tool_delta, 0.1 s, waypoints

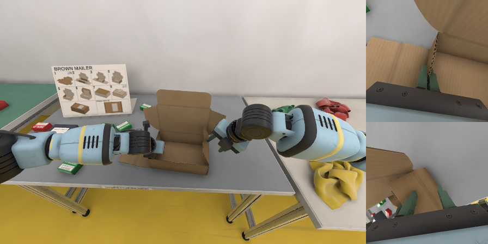R 130 406 320, -28 89 35, 75 43 -50, 50. L -124 498 369, 7 84 53, 99 0 -13, 3. Base. Head 0 42. Camera 519, 0 67 74, 100 0 0

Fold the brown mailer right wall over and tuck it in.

R498482536523500439501 L500499500499501498499 B500500500 E497499
